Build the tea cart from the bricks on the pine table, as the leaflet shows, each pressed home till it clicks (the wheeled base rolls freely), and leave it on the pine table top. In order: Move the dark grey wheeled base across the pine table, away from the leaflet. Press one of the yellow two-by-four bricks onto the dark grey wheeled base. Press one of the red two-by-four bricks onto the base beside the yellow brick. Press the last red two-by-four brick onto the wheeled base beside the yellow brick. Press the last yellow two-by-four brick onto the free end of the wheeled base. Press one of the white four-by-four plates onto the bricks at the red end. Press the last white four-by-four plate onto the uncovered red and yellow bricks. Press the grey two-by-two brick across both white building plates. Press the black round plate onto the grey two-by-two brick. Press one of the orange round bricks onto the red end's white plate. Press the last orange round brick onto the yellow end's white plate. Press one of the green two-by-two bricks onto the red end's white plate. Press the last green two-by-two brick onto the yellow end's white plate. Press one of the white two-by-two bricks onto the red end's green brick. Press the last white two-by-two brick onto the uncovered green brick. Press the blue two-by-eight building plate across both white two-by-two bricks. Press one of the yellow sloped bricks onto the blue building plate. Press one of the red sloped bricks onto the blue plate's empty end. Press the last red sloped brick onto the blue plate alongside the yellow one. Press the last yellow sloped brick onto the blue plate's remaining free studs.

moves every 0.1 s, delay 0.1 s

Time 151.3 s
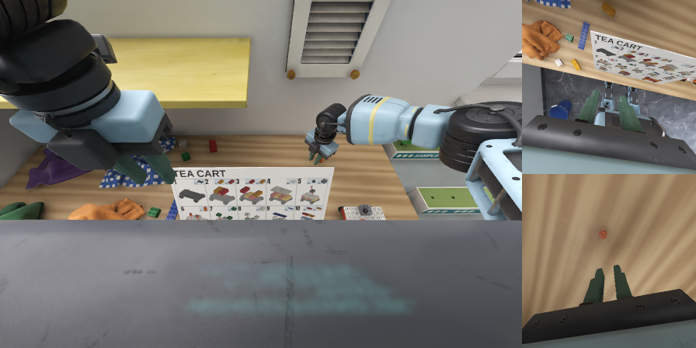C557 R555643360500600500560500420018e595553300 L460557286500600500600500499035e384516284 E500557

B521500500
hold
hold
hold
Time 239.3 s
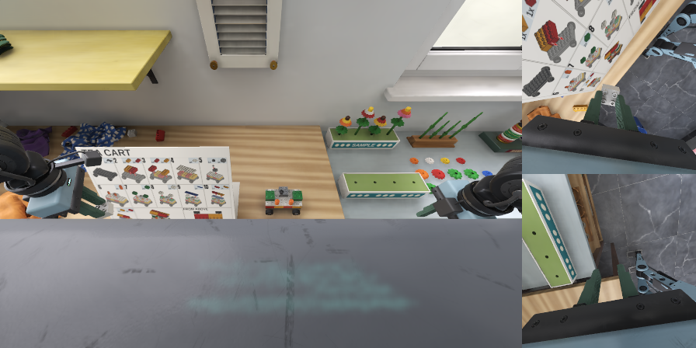C557 R610614287499600500500500400030e646544221 L403603293499600500537500407025e354542231 E500557

L567496513500507499500
L566496516500506499500e525495576
L566496518500506499500e534493576
L566496519500506500500e543494573
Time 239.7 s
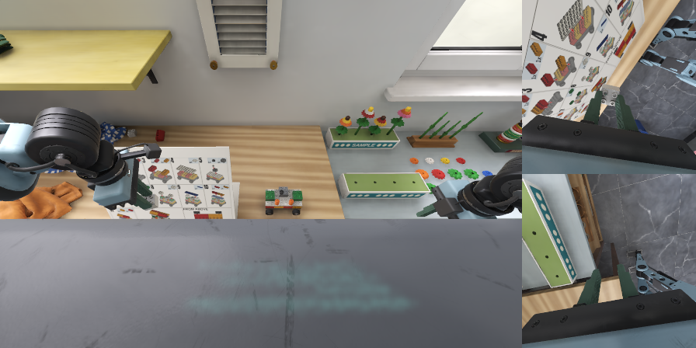C557 R610614287500600500500500400030e646544221 L429601298500600500529500404025e360541262 E500557

L566497518500506500500e549496566
L566496519500506499500e554496559
L565496519500506499500e557497551
L565496519500506499500e560498543
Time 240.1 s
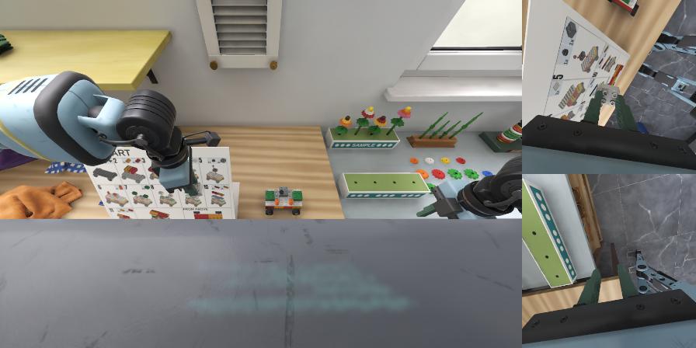C557 R610614287500600500500500400030e646544220 L460599306500600499520500402025e381538291 E500557

L566498519501506499500
L564504518500506499500
L560517516500506500500
L552534513501506500500
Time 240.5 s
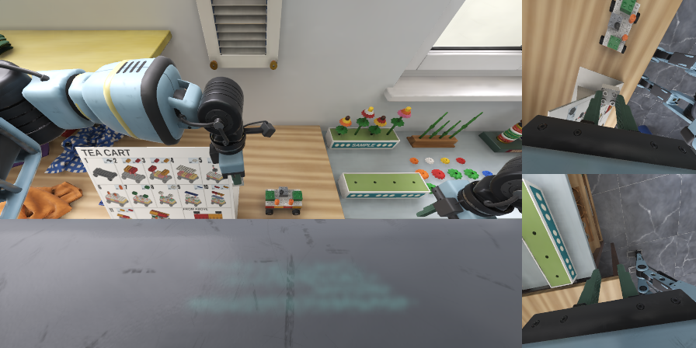C557 R610614287499600500500500400030e646544221 L488600314500600499511499401025e408539307 E500557

L543548509501506499500
L534555506500506499500
L525550504500506499500
L516536503501505500500
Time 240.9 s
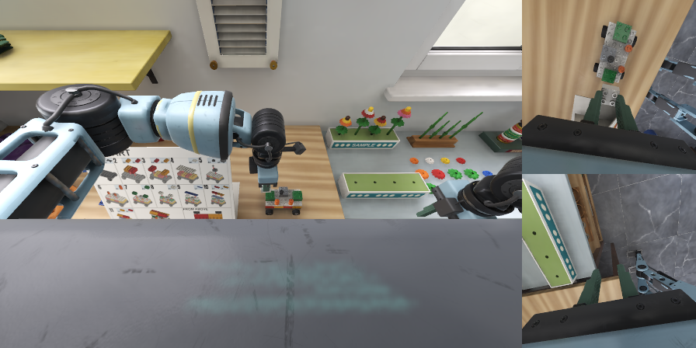C557 R610614287500600500500500400030e646544221 L506620317500600499503499400025e428549311 E500557

L508520502501503500500
L502509501
hold
hold
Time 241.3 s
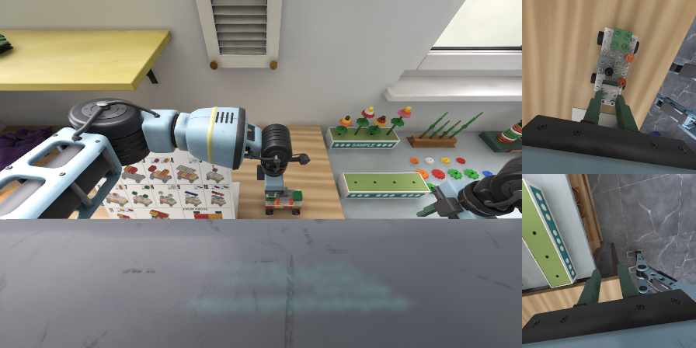C557 R610614287499600500500500400030e646544221 L509627318500600500499500400025e434555311 E500557

hold
hold
hold
hold
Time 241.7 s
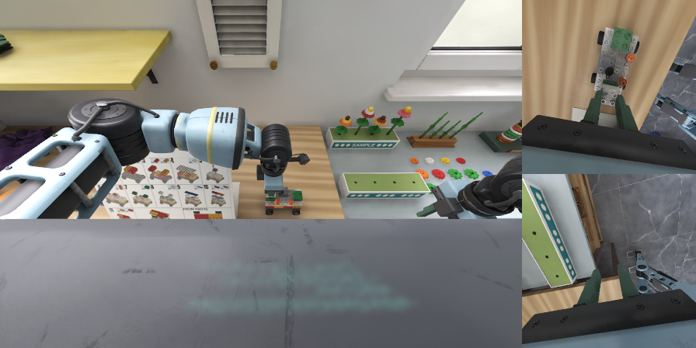C557 R610614287499600500500500400030e646544221 L509627318500600500499500400025e434556311 E500557

hold
hold
L499502500500501500500
L499504500
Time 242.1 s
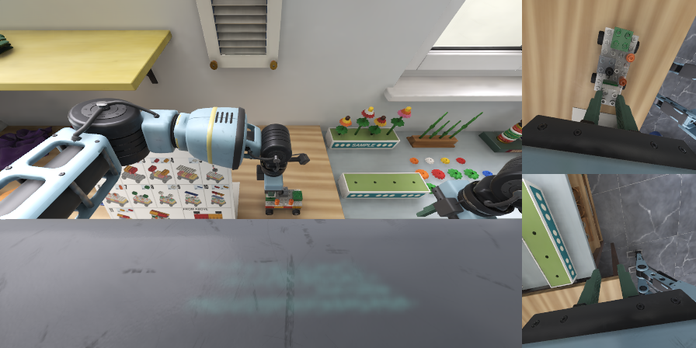C557 R610614287499600500500500400030e646544221 L509627318500600500499500400025e434556311 E500557

L499505500
L500504500
L500504500
L500505500e502499500
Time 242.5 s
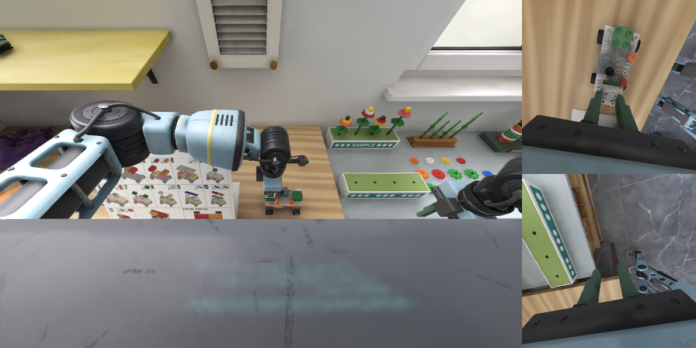C557 R610614287499600500500500400030e646544221 L509629318500600500498500400025e434556311 E500557

L500506500
L500507500
L499508500
L499505500
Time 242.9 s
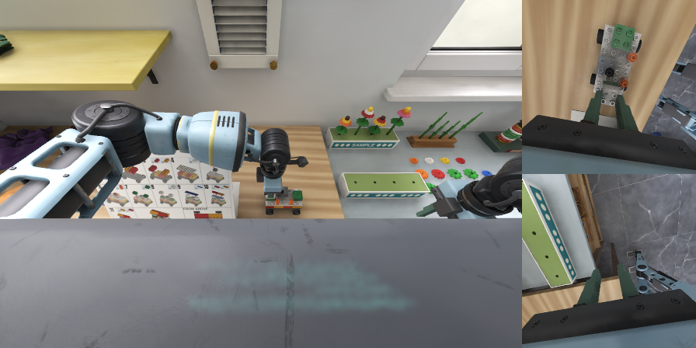C557 R610615287499600500500500400030e646544221 L509631319500600500498500400025e434556311 E500557

L499503500
L499501500
hold
hold
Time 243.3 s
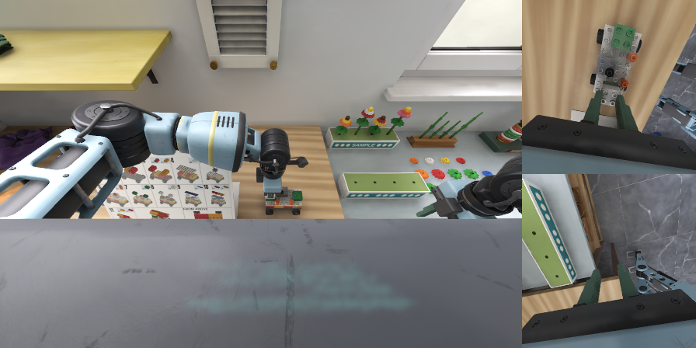C557 R610614287499600500500500400030e646544221 L509631318500600500498500400025e434556311 E500557

hold
hold
L500501500500500500518
hold
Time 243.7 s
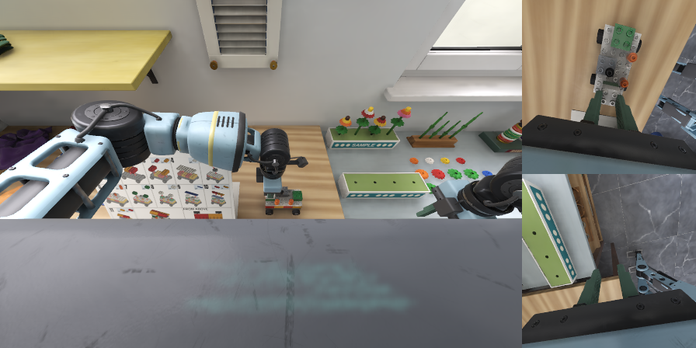C557 R610614287499600500500500400030e646544221 L509631318500600500498500400025e434557311 E500557

hold
hold
L500498500
L499491500
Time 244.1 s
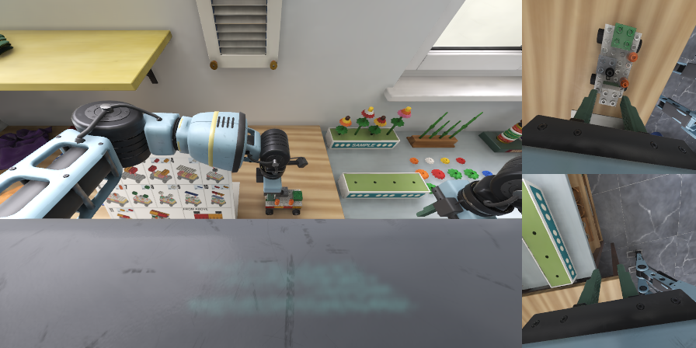C557 R610614287499600500500500400030e646544221 L509631318500600500498500400043e434557311 E500557

L497480500
L494464500
L490450500
L488441500
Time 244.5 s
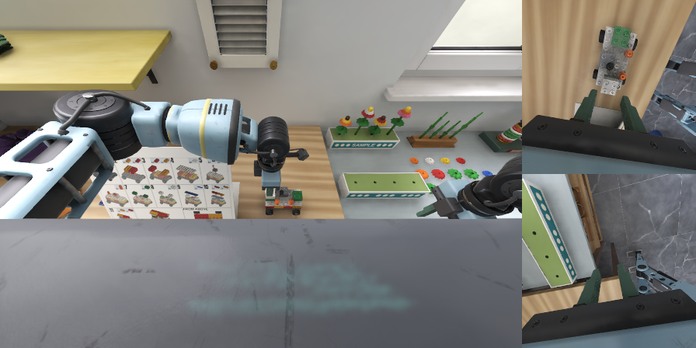C557 R610614287499600500500500400030e646544221 L507619318500600500498500400043e432552311 E500557

L487439500
L487439501
L486440500
L486441500
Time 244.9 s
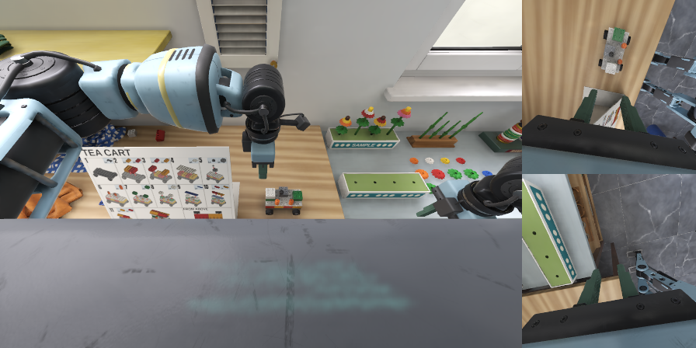C557 R610614287499600500500500400030e646544221 L501593318500600500498500400043e425538311 E500557

L488445500
L491458500
L495473500e497484497
L497488501e499490498
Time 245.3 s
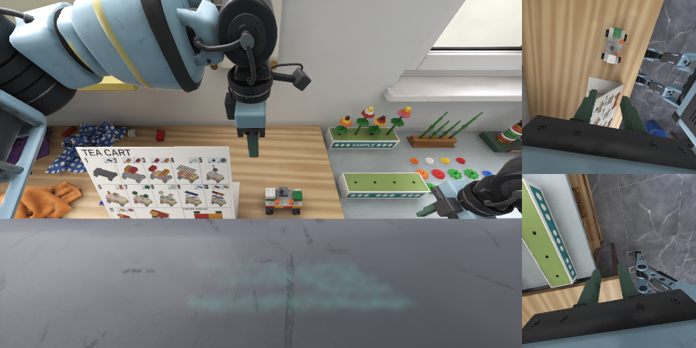C557 R610614287499600500500500400030e646544221 L497573318500600500498500400043e420527309 E500557

hold
L500500500
hold
hold
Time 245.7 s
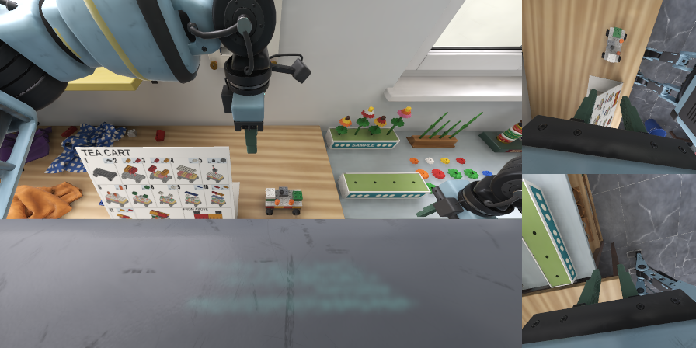C557 R610614287499600500500500400030e646544221 L496571318500600500498500400043e420524309 E500557

hold
B502502500
B506507500
L499500501 B513513500
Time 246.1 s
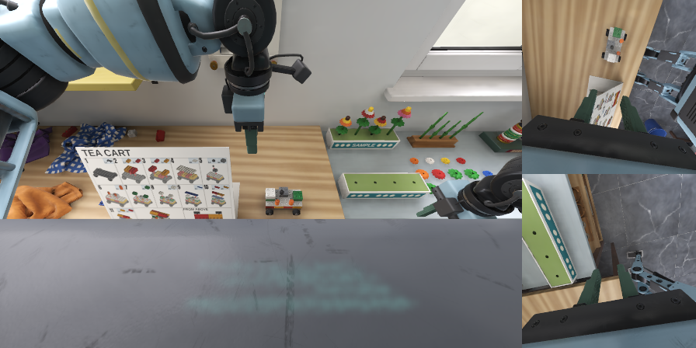C557 R610614287499600500500500400030e646544221 L496571318500600500498500400043e420524309 E500557

B520520500
B525526500
B529530500
B532533500
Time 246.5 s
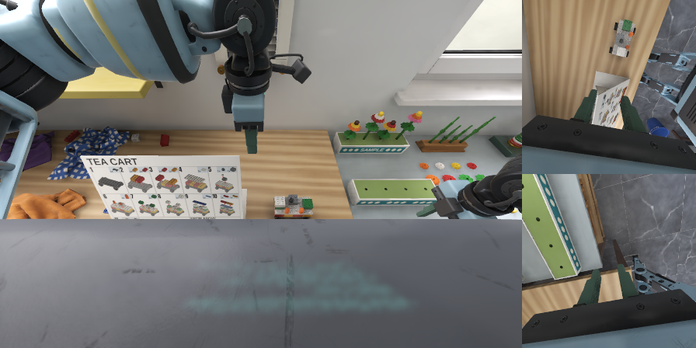C557 R610614287499600500500500400030e648544219 L496571318500600500498500400043e421524307 E500557

B533534500
B533534500
B531532500
B527528500
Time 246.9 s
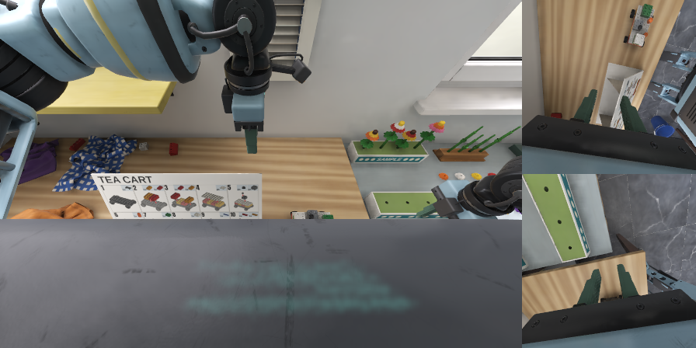C557 R610614287499600500500500400030e648544219 L496571318500600500498500400043e422524307 E500557

B522522500
B516516500
B510510500
hold
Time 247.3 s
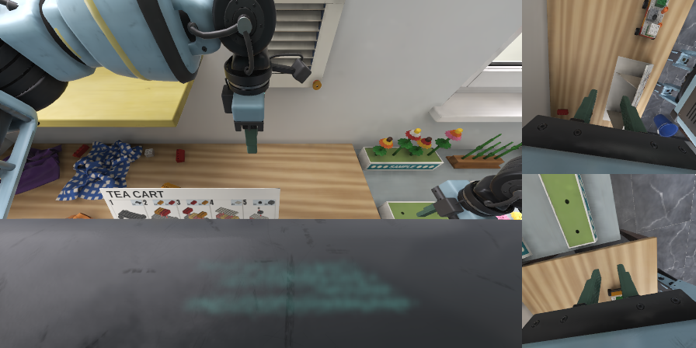C557 R610614287500600500500500400030e647544220 L496571318500600500498500400043e421524308 E500557

hold
hold
hold
hold
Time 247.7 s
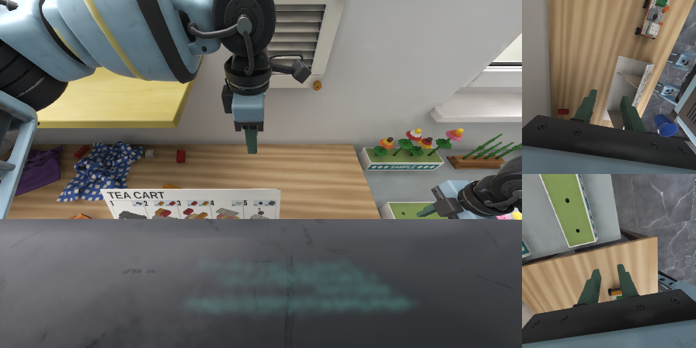C557 R610614287499600500500500400030e646544221 L496571318500600500498500400043e419524309 E500557

L499493499499500499500
L499483494
L495470488498500497500
L489462483496499496500
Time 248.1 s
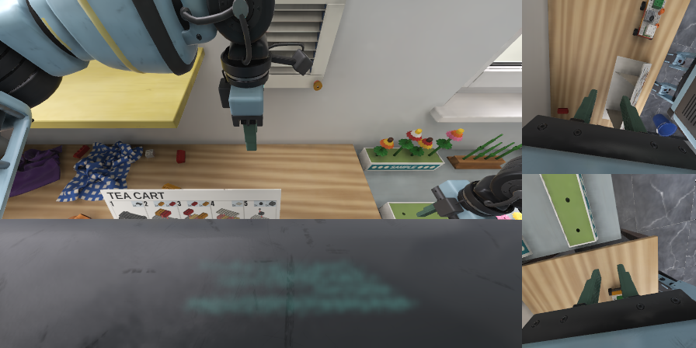C557 R610614287499600500500500400030e646544221 L496566316501600499498499400043e419522308 E500557

L477462479495496495500
L466470476494493495500
L457483475495491495500
L453494476496490496500
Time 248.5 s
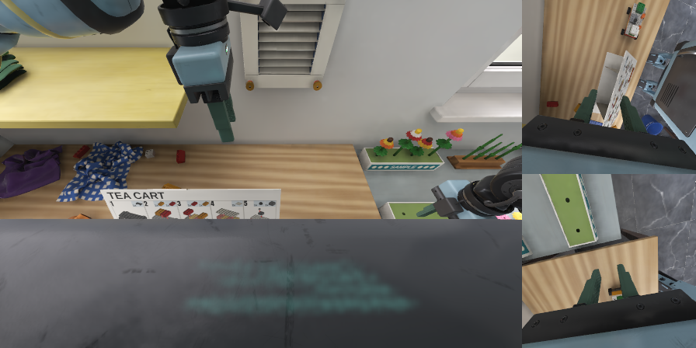C557 R610614287499600500500500400030e646544221 L485551308509599492505492400043e408518304 E500557

L450503478497489497500e448509471
L450509479497489498500e448511466
L450513480498490498500e449515461
L451516482499491498500e453518457
